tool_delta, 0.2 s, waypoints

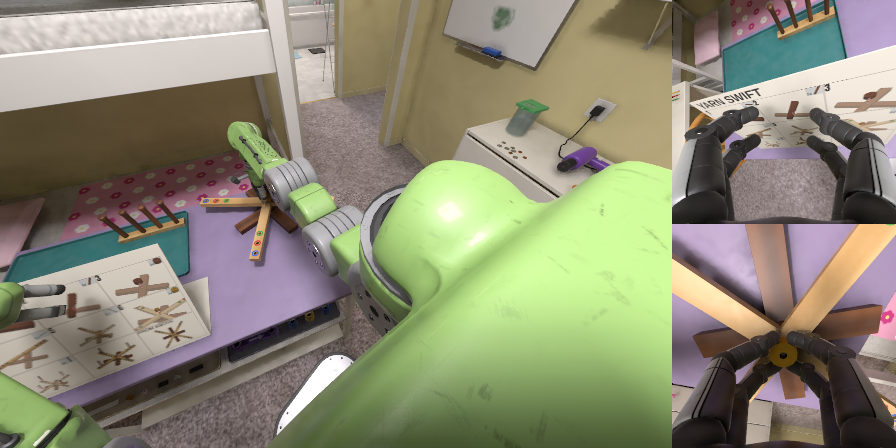R -268 620 614, 1 100 0, -62 1 79, 6, tips 19 -11 146, 18 11 146, -18 9 146, -18 -10 146. L -559 407 137, -44 82 37, 90 38 23, 56, tips 18 36 146, 18 -36 146, -18 -36 146, -18 36 146. Base. Head -50 52. Camera 702, 0 79 61, 100 0 0

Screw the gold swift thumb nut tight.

R500500499500501557494t499506498i500492497m500492497r500508497 L500500500500500500501t500500500i500500500m500500500r500500500 B500500500
